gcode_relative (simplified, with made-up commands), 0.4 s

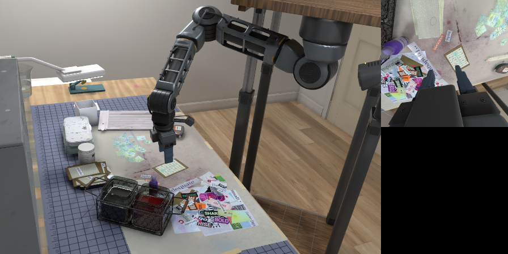R 527 -411 118, -21 1 -98, -70 -69 15, 52. Camera 1564 50 850, -82 -30 -48, -38 92 8

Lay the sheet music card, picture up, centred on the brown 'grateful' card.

G91 G1 X-49.2 Y-19.9 Z-33.1 A18.2 B10.2 C14.1 S52.1
